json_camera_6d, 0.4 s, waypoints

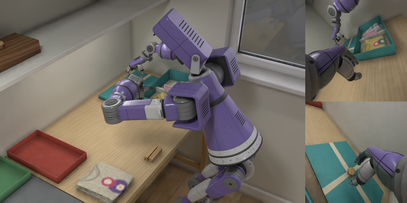R -110 -161 2349, -1 84 55, -100 -6 7, 56, tips 15 11 124, 24 82 125, 6 83 126, -10 40 66. L -64 -5 2062, 0 79 61, -8 61 -79, 30, tips 15 -24 124, 21 -69 125, 4 -70 126, -13 -70 122. Base. Camera 1281, 0 -83 -55
{"right": {"position": [-0.110, -0.161, 2.349], "rotation": [-0.096, 0.543, -0.834, -0.995, -0.061, 0.075], "gripper": 0.056, "thumb": [0.015, 0.011, 0.124], "index": [0.024, 0.082, 0.125], "middle": [0.006, 0.083, 0.126], "ring": [-0.010, 0.040, 0.066]}, "left": {"position": [-0.064, -0.005, 2.062], "rotation": [0.997, 0.045, -0.066, -0.080, 0.607, -0.791], "gripper": 0.030, "thumb": [0.015, -0.024, 0.124], "index": [0.021, -0.069, 0.125], "middle": [0.004, -0.070, 0.126], "ring": [-0.013, -0.070, 0.122]}, "base": [0.000, 0.000, 0.000]}

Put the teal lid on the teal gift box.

{"right": {"position": [-0.121, -0.155, 2.358], "rotation": [-0.109, 0.554, -0.826, -0.994, -0.072, 0.082], "gripper": 0.056, "thumb": [0.015, 0.011, 0.124], "index": [0.023, 0.082, 0.125], "middle": [0.006, 0.083, 0.126], "ring": [-0.010, 0.040, 0.066]}, "left": {"position": [-0.064, -0.005, 2.062], "rotation": [0.997, 0.045, -0.066, -0.080, 0.607, -0.790], "gripper": 0.030, "thumb": [0.015, -0.024, 0.124], "index": [0.021, -0.069, 0.125], "middle": [0.004, -0.070, 0.126], "ring": [-0.013, -0.070, 0.122]}, "base": [0.000, 0.000, 0.000]}
